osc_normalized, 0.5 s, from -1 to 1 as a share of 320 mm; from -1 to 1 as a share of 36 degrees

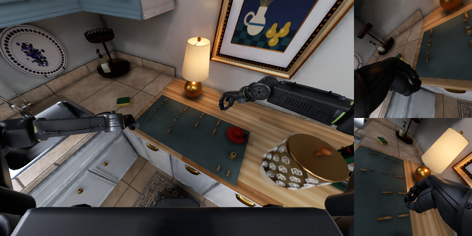R 539 -247 219, -6 15 -99, 90 44 1, 9, tips 12 27 104, 21 51 106, 6 48 105, -8 36 47, -18 35 43. L 482 236 124, 1 0 -100, -99 -16 -1, 11, tips 12 -26 104, 20 -50 106, 4 -49 105, -8 -35 48, -18 -35 43. Base. Head 0 52. Camera 118 -12 663, 62 1 -78, 0 -100 -1

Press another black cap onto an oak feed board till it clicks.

[0.053, -0.205, 0.114, -0.009, -0.003, -0.021, 1.00, 0.002, 0.016, -0.005, -0.003, -0.007, -0.004, -0.001, -0.004, -0.002, 0.000, 0.000, 0.000, 0.000, 0.000, 0.000, -0.111, -0.004, 0.046, -0.005, -0.004, 0.233, 1.00, 0.000, 0.000, 0.000, 0.000, 0.000, 0.000, 0.000, 0.000, 0.000, 0.000, 0.000, 0.000, 0.000, 0.000, 0.000, 0.000, 0.000, 0.000, 0.000, 0.000]
